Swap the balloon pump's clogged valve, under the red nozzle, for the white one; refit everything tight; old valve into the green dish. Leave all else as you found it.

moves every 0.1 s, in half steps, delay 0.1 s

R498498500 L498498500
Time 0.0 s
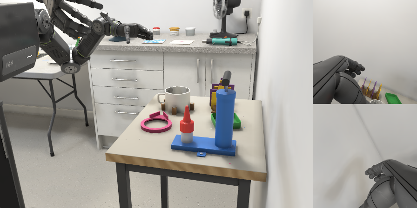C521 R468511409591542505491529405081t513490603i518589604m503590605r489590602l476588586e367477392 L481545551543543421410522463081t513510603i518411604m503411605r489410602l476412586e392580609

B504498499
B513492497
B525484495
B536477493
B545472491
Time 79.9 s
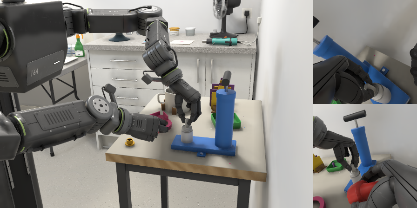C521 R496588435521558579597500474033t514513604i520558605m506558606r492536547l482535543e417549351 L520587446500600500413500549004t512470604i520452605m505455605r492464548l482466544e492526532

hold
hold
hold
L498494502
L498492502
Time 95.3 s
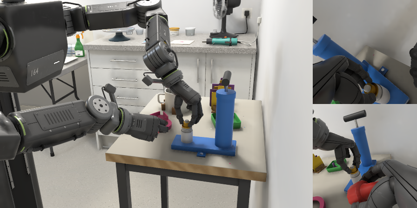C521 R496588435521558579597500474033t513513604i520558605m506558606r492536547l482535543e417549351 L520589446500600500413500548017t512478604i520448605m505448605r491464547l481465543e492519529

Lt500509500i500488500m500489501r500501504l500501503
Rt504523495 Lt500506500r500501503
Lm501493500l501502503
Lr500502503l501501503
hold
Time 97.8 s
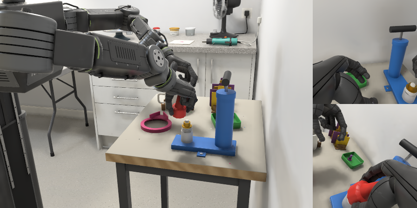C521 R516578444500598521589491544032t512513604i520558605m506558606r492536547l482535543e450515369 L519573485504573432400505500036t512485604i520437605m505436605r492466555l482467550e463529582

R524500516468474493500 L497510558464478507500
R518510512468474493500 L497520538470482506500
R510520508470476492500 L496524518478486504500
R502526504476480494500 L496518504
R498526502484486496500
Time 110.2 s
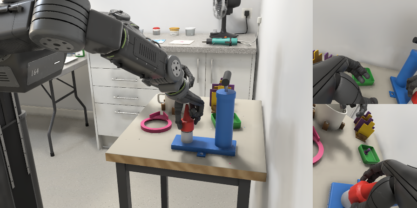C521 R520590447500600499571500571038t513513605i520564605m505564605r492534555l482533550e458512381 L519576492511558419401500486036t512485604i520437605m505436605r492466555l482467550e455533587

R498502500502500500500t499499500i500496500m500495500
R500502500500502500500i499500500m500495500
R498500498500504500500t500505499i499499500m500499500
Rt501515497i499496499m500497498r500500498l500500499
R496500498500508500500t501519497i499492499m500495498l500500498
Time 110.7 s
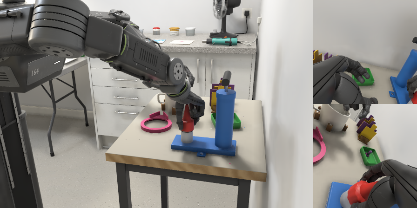C521 R520590447500600500570500571036t513513605i520561605m505560605r492534555l482533550e458513381 L519576492511558419401500486036t512485604i520437605m505436605r492466555l482467550e455533587

R496500498500530502500t501514498i499494499r500500497l501500498e502498504
R496500500500556502500t501515497i499492498m500494498l501500498e502512500
R498500498500580500500r500500498l501500498
R498500498500600498500t503517496i499491498m499492497r500500498l500500498
R500498498500616496500t504519496i499490498m499491498r500500498l500500498
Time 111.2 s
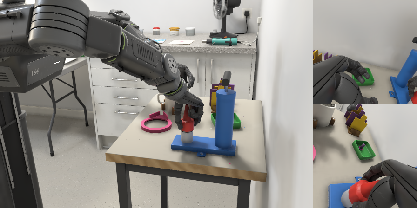C521 R520591446498600500590502544033t512516604i520561605m506561605r492534552l483533547e459514382 L519576492511558419401500486036t512485604i520437605m505436605r492466556l482467550e455533587

R498498498500626498500t503521495i499489498m499490497r500500498l500500498
R498498498500630498500r500500498e537512577
R496498498498632498500r500501498l500501498e540486605
R496498498498632500500e536460629
R496498498496632500500e528458642
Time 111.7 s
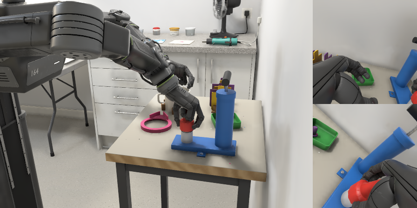C521 R520591446499600501589501454032t512515604i520561605m504560604r492534549l482533544e466514398 L519576492511558419401500486036t512485604i520437605m505436605r492466555l482467550e455533587

R494498498496632500500e516462646
R494500496496632500500t504522495r499501499l500501499e506472656
R494498498498624500500t503517496i499492498m500494498e494478658
R496496500500588498500t500506500i499497500m500498500r500500499l500500501e494492620
R498496500500540498500t498500500i500501500m500501500r501499501l500499501
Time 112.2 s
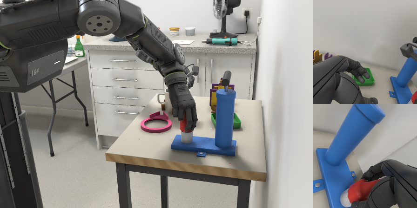C521 R519591446499600500514500401033t514515604i520561605m504559604r491535548l482535543e467507429 L519576492511558419401500486036t512485604i520437605m505436605r492466555l482467550e455533587

R498498498500474500500t499499500i500501500m500502500e500492492
R498498496500418500500t500498500i500502500m500502500e503486430
R500498498500384500500t500498500i500502500m500503500e502492386
R500496500500370500500t499497500i500505500m500505500r500500501l500500501e498508364
R500496502502366498500m500505500r499500503l500500502e492520360
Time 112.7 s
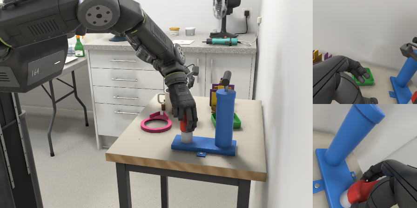C521 R520591445499600500548500412040t513511605i520564605m504563605r492534549l482534544e467505415 L519576492511558419401500486036t512485604i520437605m505436605r492466555l482467550e455533587

R500498504502366498500t500500499r499499503l500499503e482538354
R500498504502366498500t500501500m501502501r500499503l500500502e472548356
R500498502502366498500r500500502l501499502
R498496500502366498500r500500502l501499502
R496498500502368500500r500500502l501499502
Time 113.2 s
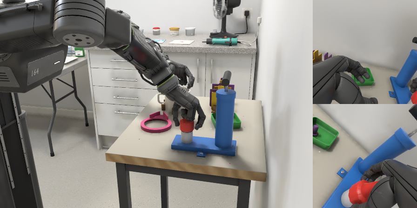C521 R520591446499600499600501492044t512511605i520567605m505568606r492533553l482533547e462511389 L519576492511558419401500486036t512485604i520437605m505436605r492466556l482467550e455533587

R496496500502382498500
R498496498504400498500r500500501l500500501
R502494500504414498500t500501500i500499500m500498500r500501501l500501501e492514480
R504494498504438496500t500505500i500495500m500494500e494540474
hold
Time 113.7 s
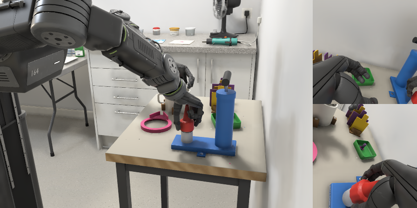C521 R520591447499600499576502565043t512511605i520567605m505567606r492533555l482532549e459511383 L519576492511558419401500486036t512485604i520437605m505436605r492466555l482467550e455533587

Rt500501500i500495500m500494500
R498500500502500500500t499499500i500495500m500494500
R498500500i500495500m500494500
R498500500500504500500i500495500m500500499
Rt500509499i499499500m500497499
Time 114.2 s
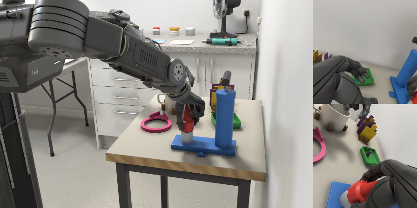C521 R520591447500600500570500571036t513511605i520560605m505559606r492534555l482533550e458513381 L519576492511558419401500486036t512485604i520437605m505436605r492466555l482467550e455533587

R496500498500504500500t501518497i499496499m500493497r500500498l500500498
R494500496500522500500t501521496i499493498m500491497e500500500
R496500498498550502500t501517497i499493498r500500497e500514496
R496500498498576500500t501517497i499491498m499489497l501500498
R498500496500598498500t502518496i499490498m499488496r500500498
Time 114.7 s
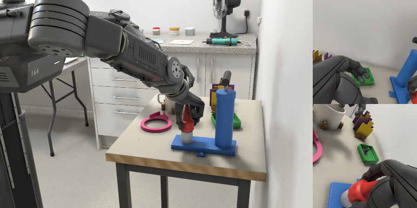C521 R520591447499600499582501558033t512515604i520560605m506560605r492534553l482533548e458514381 L519576492511558419401500486036t512485604i520437605m505436605r492466555l482467550e455533587

R498498496500614496500t503521496i499489498m499487496r500500498l501500498
R498498496500626498500t503523494i498488497m499486495r500500498l500500498
R498498496500630498500r500500498e537514575
R496498498500632498500r499500498l500500498e540494597
R494500498498632500500m500487496r499501498e536466619
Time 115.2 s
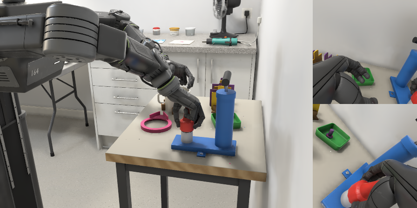C521 R520591446499600501599501485032t513514605i520559605m505559605r492534550l483533545e462517388 L519576492511558419401500486036t512485604i520437605m505436605r492466555l482467550e455533587

R494498498498632500500e530454638
R494498498496632500500e520456650
R492500498496632500500e508464658
R492498498498628500500t501520496i499490498m500489497r500501499l500501500e499476662
R494496502500596500500t500509499i500496499m500496499e492488628
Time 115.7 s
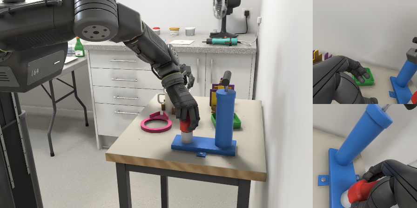C521 R520591446499600500543501410032t514514604i520559605m505559605r491535548l482533544e468509415 L519576492511558419401500486036t512485604i520437605m505436605r492466555l482467550e455533587

R496496502500554498500t499500500i500501500m500501500r500499500l500499500
Rt499499500m500501500r500499500l500499500
R496498500500506500500t500498500i499501500m500501500
Rt500498500i499502500m500502500
R498498500t500496500i500505500m500505500r500500501
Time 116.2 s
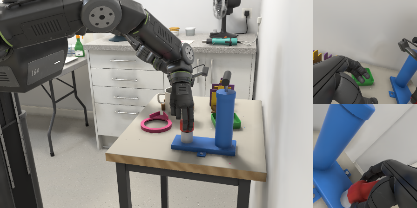C521 R519591446500600500501500400037t513512605i520561605m505561606r492534548l482533544e466507431 L519576492511558419401500486036t512485604i520437605m505436605r492466555l482467550e455533587

Rt500497500i500507500m500507499r500500503l500500502
Rt499500500i500505500m500505499r500499503l501500503
R498500498500484500500i500502500r500500505l501500505
R498500496500444500500r500500504e501484456
R498500496500404500500t500501500e503484410
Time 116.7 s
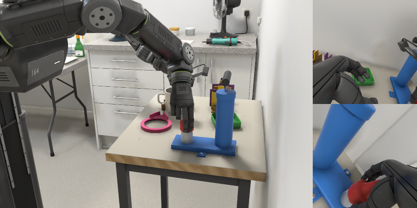C521 R519591446500600500503500400046t513510605i520568605m505568605r492533552l482533547e466507431 L519576492511558419401500486036t512485604i520437605m505436605r492466555l482467550e455533587

R498498498502378500500r500500502l500500501e502496372
R500496500502368498500l500500501e496508362
R500496502502366498500e488522358
R500498504502366498500e478544352
R500498502502368498500e470548362
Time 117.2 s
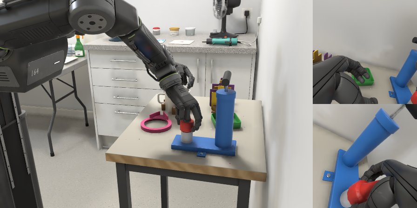C521 R520591446499600500582501443045t513510605i520568605m505568605r492534555l482533550e465508401 L519576492511558419401500486036t512485604i520437605m505436605r492466555l482467550e455533587

R500498500502368498500
R498498498502368498500
R496498500502374500500
R496498500502390500500
R500496500504406500500
